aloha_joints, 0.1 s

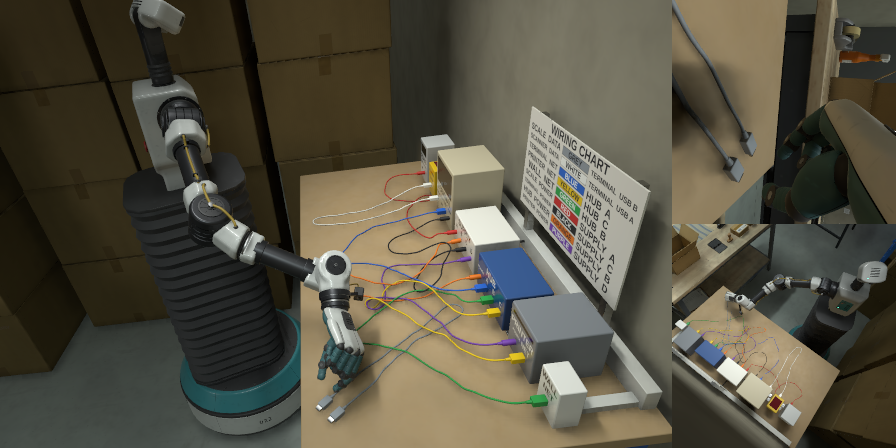R joints -13 68 57 17 -67 45, 149 -852 904, -66 -28 -69, 39 -92 0, 15, tips 16 26 125, 15 68 126, 6 43 74, -10 40 66, -21 39 60. Torso joints 370. Base. Camera 13 -1457 1658, 25 81 -53, 93 -36 -10
[-0.235, 1.187, 0.996, 0.302, -1.165, 0.780, 0.16, 0.016, 0.026, 0.125, 0.015, 0.068, 0.126, 0.006, 0.043, 0.074, -0.010, 0.040, 0.066, -0.021, 0.039, 0.060, 0.370, 0.000, 0.000, 0.000]

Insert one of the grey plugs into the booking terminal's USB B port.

[-0.229, 1.179, 0.992, 0.292, -1.162, 0.779, 0.16, 0.016, 0.026, 0.125, 0.015, 0.068, 0.125, 0.006, 0.044, 0.074, -0.010, 0.040, 0.066, -0.021, 0.039, 0.060, 0.370, 0.000, 0.000, 0.000]
